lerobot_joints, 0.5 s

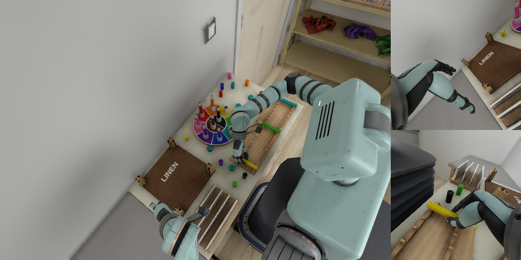R joints 58 46 -61 112 -103 74 143, 326 -30 774, -49 0 -87, 0 100 0, 5, tips 13 26 104, 14 50 107, 5 37 61. L joints -1 94 39 138 112 -97 80, 397 330 1005, 0 0 -100, -100 0 0, 81, tips 13 10 103, 18 -89 104, 3 -90 105. Torso joints 167. Base. Camera 223 294 1684, 37 -32 -87, -80 -59 -12
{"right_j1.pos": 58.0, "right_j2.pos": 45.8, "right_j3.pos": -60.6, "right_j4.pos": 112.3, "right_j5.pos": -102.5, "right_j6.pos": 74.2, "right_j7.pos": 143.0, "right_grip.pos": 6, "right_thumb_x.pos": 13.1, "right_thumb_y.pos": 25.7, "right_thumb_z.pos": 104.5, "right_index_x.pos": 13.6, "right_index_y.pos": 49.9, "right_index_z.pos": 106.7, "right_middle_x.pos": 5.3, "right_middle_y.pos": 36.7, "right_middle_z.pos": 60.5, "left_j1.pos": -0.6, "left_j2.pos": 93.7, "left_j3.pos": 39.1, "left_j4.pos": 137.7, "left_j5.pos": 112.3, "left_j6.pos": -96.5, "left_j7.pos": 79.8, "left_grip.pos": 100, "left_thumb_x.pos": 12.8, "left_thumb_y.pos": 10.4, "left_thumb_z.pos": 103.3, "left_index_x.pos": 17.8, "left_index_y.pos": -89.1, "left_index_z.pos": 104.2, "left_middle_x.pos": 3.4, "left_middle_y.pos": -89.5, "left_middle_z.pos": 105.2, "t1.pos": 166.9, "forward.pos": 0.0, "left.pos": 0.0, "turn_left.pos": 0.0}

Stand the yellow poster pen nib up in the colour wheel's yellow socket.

{"right_j1.pos": 62.5, "right_j2.pos": 51.3, "right_j3.pos": -55.5, "right_j4.pos": 121.2, "right_j5.pos": -103.1, "right_j6.pos": 75.1, "right_j7.pos": 144.0, "right_grip.pos": 0, "right_thumb_x.pos": 13.8, "right_thumb_y.pos": 38.6, "right_thumb_z.pos": 100.5, "right_index_x.pos": 16.0, "right_index_y.pos": 32.3, "right_index_z.pos": 100.1, "right_middle_x.pos": 5.3, "right_middle_y.pos": 36.7, "right_middle_z.pos": 55.7, "left_j1.pos": -0.7, "left_j2.pos": 93.6, "left_j3.pos": 39.1, "left_j4.pos": 137.7, "left_j5.pos": 112.3, "left_j6.pos": -96.5, "left_j7.pos": 79.9, "left_grip.pos": 100, "left_thumb_x.pos": 12.8, "left_thumb_y.pos": 10.4, "left_thumb_z.pos": 103.3, "left_index_x.pos": 17.8, "left_index_y.pos": -89.1, "left_index_z.pos": 104.2, "left_middle_x.pos": 3.4, "left_middle_y.pos": -89.5, "left_middle_z.pos": 105.2, "t1.pos": 167.0, "forward.pos": -0.1, "left.pos": 0.0, "turn_left.pos": 0.0}
